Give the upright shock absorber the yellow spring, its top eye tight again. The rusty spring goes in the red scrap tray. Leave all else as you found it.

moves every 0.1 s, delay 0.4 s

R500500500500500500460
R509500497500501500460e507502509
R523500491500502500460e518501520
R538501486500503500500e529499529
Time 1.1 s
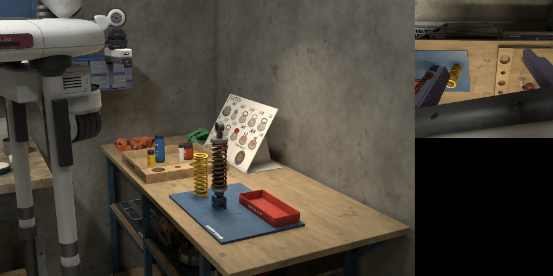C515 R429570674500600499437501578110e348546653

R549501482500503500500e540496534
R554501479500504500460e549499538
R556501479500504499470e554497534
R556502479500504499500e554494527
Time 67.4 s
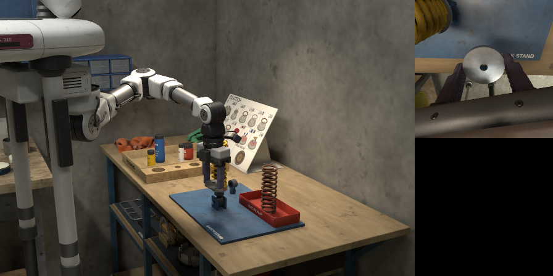C515 R509634614500600500564500423055e448564679

R505450524
R507458534
R508468540
R508485539
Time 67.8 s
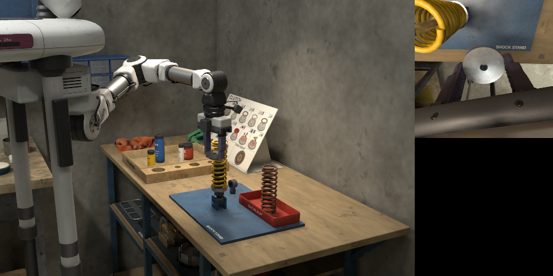C515 R511611619500600500564500423055e443554679

R506499530
R503505517
hold
hold
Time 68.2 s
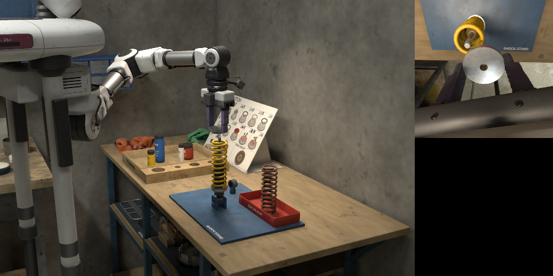C515 R514598634500600500564500423055e437551679

R500500499
hold
R501504500
R501511500e502509503
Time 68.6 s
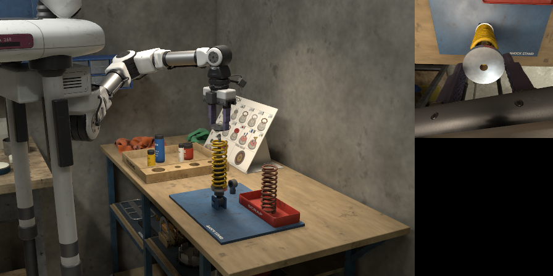C515 R515599638500600500564500423055e436552680

R500516500
R500518500
R500517500
R500517500
R500513500
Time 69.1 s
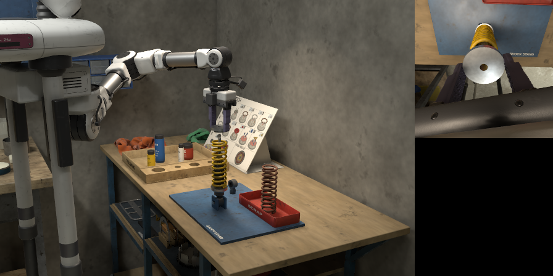C515 R515602638500600500564500423055e436554681

hold
R500501500
hold
hold
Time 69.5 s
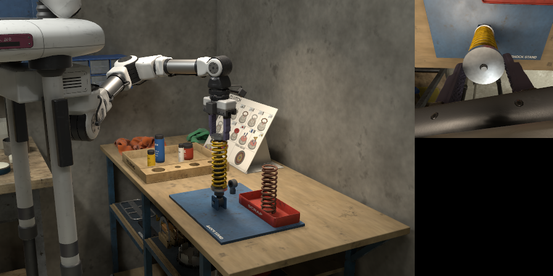C515 R515609638500600500564500423055e436557682

R500500500500500500515
hold
hold
hold
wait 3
